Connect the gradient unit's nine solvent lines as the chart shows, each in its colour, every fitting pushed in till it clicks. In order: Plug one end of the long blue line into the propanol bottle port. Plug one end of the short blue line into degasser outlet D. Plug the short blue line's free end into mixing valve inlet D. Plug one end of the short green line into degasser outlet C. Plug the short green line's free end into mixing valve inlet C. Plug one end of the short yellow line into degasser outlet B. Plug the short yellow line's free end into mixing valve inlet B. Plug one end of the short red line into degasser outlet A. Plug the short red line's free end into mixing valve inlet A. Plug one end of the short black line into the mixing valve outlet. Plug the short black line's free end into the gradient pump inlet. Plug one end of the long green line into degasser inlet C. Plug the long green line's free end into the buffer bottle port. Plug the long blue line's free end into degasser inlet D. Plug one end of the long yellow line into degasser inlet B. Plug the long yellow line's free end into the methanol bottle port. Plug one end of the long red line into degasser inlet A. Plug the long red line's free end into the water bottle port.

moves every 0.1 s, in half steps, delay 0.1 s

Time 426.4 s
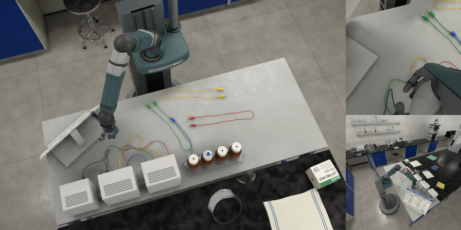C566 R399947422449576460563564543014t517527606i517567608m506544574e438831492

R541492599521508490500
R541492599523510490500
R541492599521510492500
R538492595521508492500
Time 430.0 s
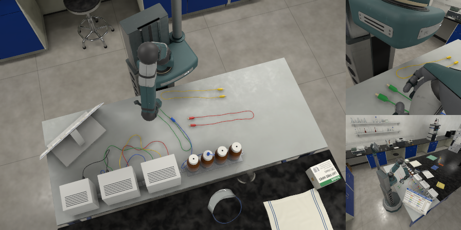C566 R456961474459588524570513570014t517527606i517567608m506543574e464831466

R518570564528498503500
R512572541522500502500
R506564521514500501500
R501540506506500501500
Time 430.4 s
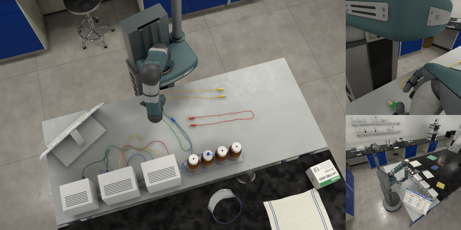C566 R459975486457581540569501572014t517527606i517567608m506543574e465848450

hold
hold
hold
R498508502
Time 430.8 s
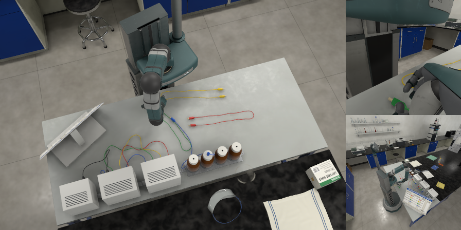C566 R459979487457581541569500572014t517527606i517567608m506543574e465850448

R498518504500502498500
R498528504
R500532502
R500528500
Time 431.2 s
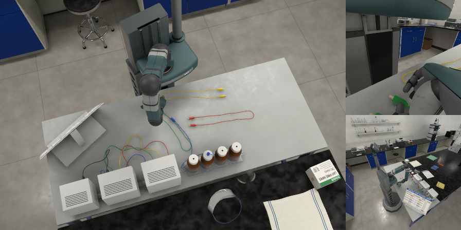C566 R459982487458581541570499572014t517527606i517567608m506543574e463854446

R500518498
R500510500
Rt499505500i500495500
hold
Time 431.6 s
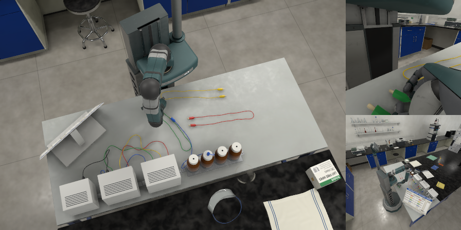C566 R459986487458581541570499572014t518527606i518567607m506543574e463857444

hold
Rt499503500i500496501
Ri501496501
Rt499503500i501496501
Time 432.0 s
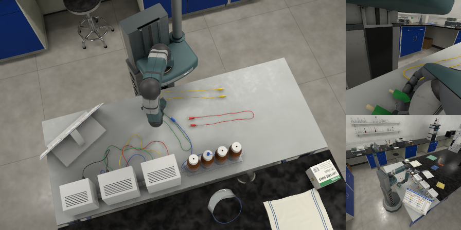C566 R459986487458581541570500572008t519530606i518562607m506543574e463857444

Rt499503500i500496501
Rt499501500i500499500
Rt499503499i500497499m500500498
Rt499506498i500495498m500500497
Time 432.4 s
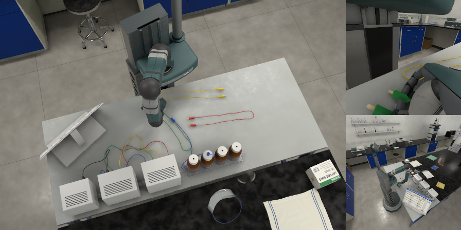C566 R459986487458581541570499572005t519532606i519559607m506543574e463857444

Rt499506498m500500497
Ri501495498m500500497
Rm500500497
Rm500500497
hold
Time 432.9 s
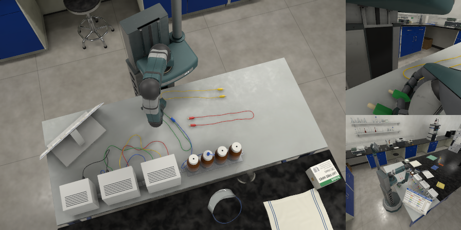C566 R459986487458581541570499572003t519533606i519559607m506544568e463857444

R500502500t499507497i501493497m500500497
R500494500t500514493i502487493
R502482500t501520489i503481489m500500497
R502468500500500502500t501519490i503483490m500501498
R500460498497504506500t501515492i502486492m500501498
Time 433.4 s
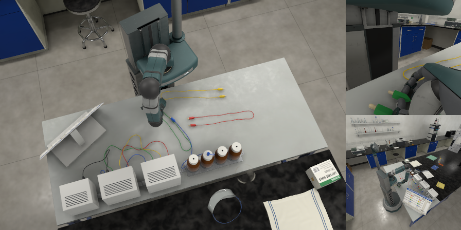C566 R459983487458581541570500572003t518533606i519558607m507544565e464854446

R501458492494514518500t501511495i501490495m500501498
R500460484489526531500t501509495i501491496m500501498
R501464472486536541500t501512493i501489494
R499470464484544545500t502514492i503487492
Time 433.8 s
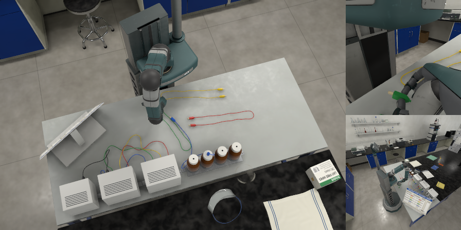C566 R459976485452577542575512565003t518533607i518558607m506545563e465846451

R498476456484548543500t502516491i503486491
R496478453484550541500t502518490i503484490
R497482451484550539500t503520488i504482488
R497486449482552537500t502518490i503484490
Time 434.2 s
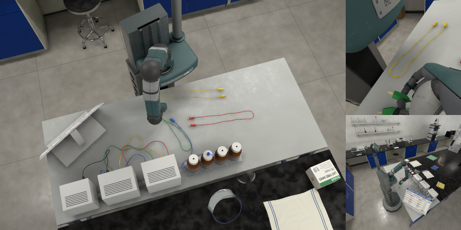C566 R458970477445567551584543534003t517534607i519558607m506545562e465839458

R495488449483554535500t502517490
R495488451485554533500t502514492i503487493
R493490449485556531500t502513492i503488493
R495490449483556529500t501509495i502491496
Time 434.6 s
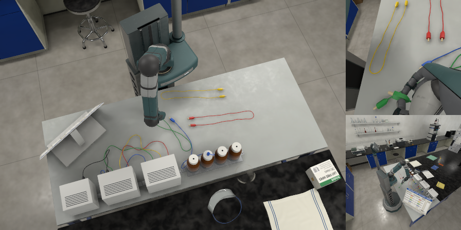C566 R458966466453559565574567492003t517533607i518558607m506545562e463834463

R495490449483558527500
R493492451484558525500t501511494i501490494
R493492451484558523500t502513493i502488493
R493492451484560523500t501511494i501490494
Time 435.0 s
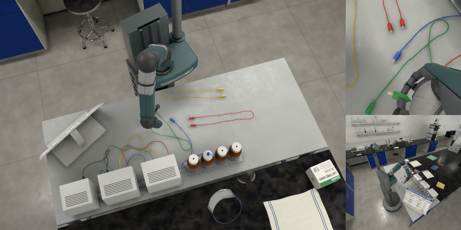C566 R457965457468560574552576461003t517533607i519558608m506545562e462833465

R494492453484560521500t502513493i500488493
R493494451482560518500t502510494i497491495
R493492451482560516500t503513493i500489493
R492492453483562514500t503515492i500487492
